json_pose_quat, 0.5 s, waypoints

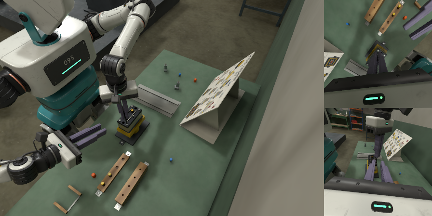R 390 -135 236, 16 93 -34, 98 -17 0, 20. L 406 -16 199, 2 -2 -100, -70 -71 0, 5. Base. Camera 781 -351 882, -31 52 -80, 86 52 1
{"right": {"position": [0.390, -0.135, 0.236], "rotation": [0.370, -0.627, -0.526, -0.440], "gripper": 0.020}, "left": {"position": [0.406, -0.016, 0.199], "rotation": [0.005, 0.925, -0.379, 0.011], "gripper": 0.005}, "base": [0.000, 0.000, 0.000]}

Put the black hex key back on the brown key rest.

{"right": {"rotation": [0.369, -0.627, -0.526, -0.440]}, "left": {"position": [0.403, -0.013, 0.231], "rotation": [0.039, 0.967, -0.253, 0.012], "gripper": 0.000}}
